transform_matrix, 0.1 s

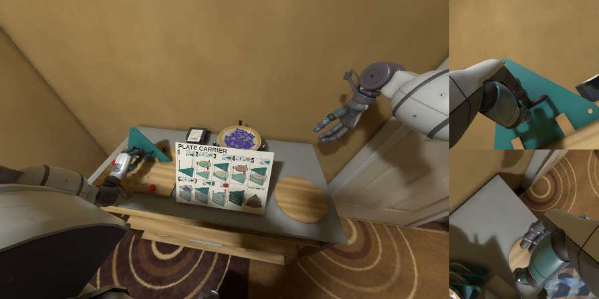R 749 -171 290, -34 63 -70, 30 -63 -71, 44, tips 22 26 153, 30 90 154, 6 90 154. L 453 660 102, 85 19 -49, -48 -10 -87, 6, tips 22 -46 153, 30 -72 154, 6 -72 154. Base. Head 22 46. Camera 119 31 709, 65 26 -72, 37 -93 0
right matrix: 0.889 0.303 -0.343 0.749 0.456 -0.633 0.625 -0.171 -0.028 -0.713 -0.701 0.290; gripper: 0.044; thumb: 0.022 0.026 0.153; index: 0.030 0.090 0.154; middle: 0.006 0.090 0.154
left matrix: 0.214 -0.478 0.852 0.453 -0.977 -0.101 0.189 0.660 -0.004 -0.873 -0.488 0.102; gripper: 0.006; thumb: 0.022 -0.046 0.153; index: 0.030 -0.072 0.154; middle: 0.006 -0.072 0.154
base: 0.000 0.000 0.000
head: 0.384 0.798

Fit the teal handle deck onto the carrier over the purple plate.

right matrix: 0.889 0.303 -0.342 0.748 0.456 -0.633 0.625 -0.171 -0.027 -0.713 -0.701 0.291; index: 0.030 0.090 0.155; middle: 0.006 0.091 0.154
left matrix: 0.214 -0.477 0.853 0.453 -0.977 -0.100 0.189 0.660 -0.005 -0.873 -0.487 0.125; gripper: 0.000; thumb: 0.025 -0.072 0.142; index: 0.029 -0.054 0.147; middle: 0.006 -0.065 0.150
